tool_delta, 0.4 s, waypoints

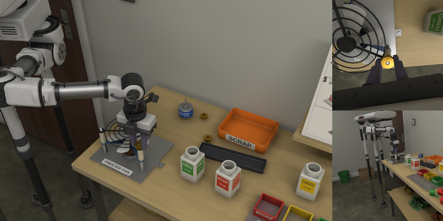R -125 876 882, 0 100 0, 90 0 -43, 27. Base. Camera 998, -3 64 76, 100 5 0

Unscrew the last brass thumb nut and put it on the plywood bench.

R500500500500500390473 B500500500
